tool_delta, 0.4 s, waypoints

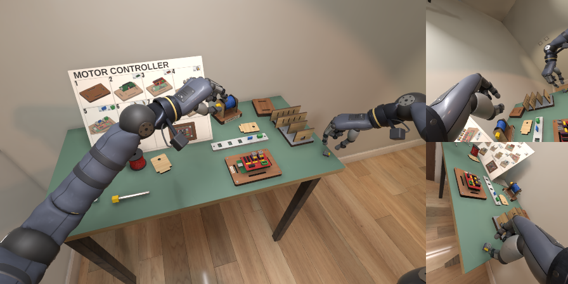R 404 501 480, -5 100 3, -86 -6 50, 13, tips 14 27 125, 15 66 126, 7 44 74, -10 40 66, -21 39 59. L 21 317 452, 58 65 50, -49 76 -42, 5, tips 15 -32 124, 15 -62 126, 6 -44 74, -10 -40 66, -21 -39 60. Base. Head -14 46. Camera 559, 0 71 70, 100 0 0

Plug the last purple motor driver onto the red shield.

R500500530500500501491t501506500i501493500m500500500r500500500l499500500 L500500500500500500501t500500500i500500500m500500499r500500500l500500500 B500500500
